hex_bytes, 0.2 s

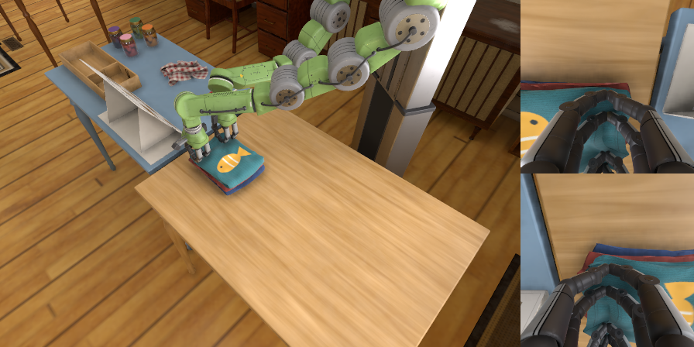R -165 908 915, -6 100 -1, 71 4 -70, 0, tips 19 -2 145, 18 7 146, -18 2 145, -18 -7 146. L -256 907 826, -6 99 9, -71 -11 69, 0, tips 18 4 147, 18 -5 148, -18 -4 148, -18 5 148. Base. Camera 972, -3 78 63, 100 4 0

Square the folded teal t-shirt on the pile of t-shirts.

7FD7E6807800800800FFF8008008008008008008008008008008008007FF81C800800800800FF0800800800800800800800800800800800800800800800
